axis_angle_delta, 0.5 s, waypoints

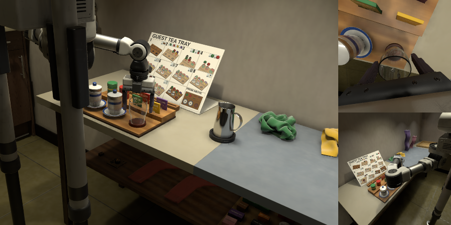R 565 34 83, 0 0 -100, 50 -87 0, 88. Base. Camera -326 -719 611, 75 51 -42, 59 -80 7

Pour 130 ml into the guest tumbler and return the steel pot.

position: 0.3 -0.7 4.9; rotation: -0.05 -0.11 0.99 1.1
